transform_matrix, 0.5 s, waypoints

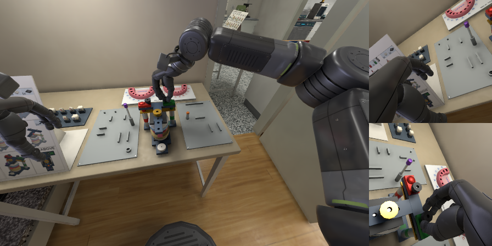R 564 -32 981, 0 0 -100, 71 70 0, 16, tips 15 30 125, 24 61 126, 6 61 125, -9 40 66, -21 39 60. L 394 248 1013, 1 0 -100, -99 -17 -1, 74, tips 15 -2 124, 24 -91 126, 7 -92 125, -10 -40 66, -21 -39 59. Base. Camera 171 -17 1249, 67 -16 -72, -20 -98 4
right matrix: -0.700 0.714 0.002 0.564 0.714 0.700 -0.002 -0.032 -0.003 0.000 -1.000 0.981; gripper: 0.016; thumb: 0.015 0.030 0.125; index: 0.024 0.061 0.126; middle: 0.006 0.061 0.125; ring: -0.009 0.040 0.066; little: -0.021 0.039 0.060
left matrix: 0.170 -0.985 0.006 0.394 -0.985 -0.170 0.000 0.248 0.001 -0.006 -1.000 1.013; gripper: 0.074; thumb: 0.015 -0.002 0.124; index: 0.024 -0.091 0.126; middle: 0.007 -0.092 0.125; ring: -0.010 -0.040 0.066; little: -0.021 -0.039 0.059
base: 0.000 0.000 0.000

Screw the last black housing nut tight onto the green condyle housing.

right matrix: -0.170 0.985 -0.001 0.564 0.985 0.170 -0.001 -0.031 -0.001 -0.001 -1.000 0.980; gripper: 0.000; thumb: 0.016 0.044 0.120; index: 0.022 0.054 0.123; middle: 0.006 0.055 0.123; ring: -0.010 0.040 0.062; little: -0.020 0.039 0.056
left matrix: 0.170 -0.985 0.006 0.394 -0.985 -0.170 0.002 0.248 -0.001 -0.006 -1.000 1.013; gripper: 0.075
